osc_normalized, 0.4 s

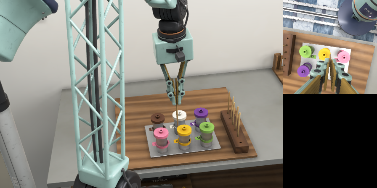R 480 -93 257, 1 -3 -100, -37 93 -3, 4. Base. Camera -603 -329 1047, 78 26 -57, 27 -96 -7

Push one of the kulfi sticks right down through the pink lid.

[-0.067, 0.280, 0.005, 0.000, 0.000, 0.000, 1.00, 0.000, 0.000, 0.000]
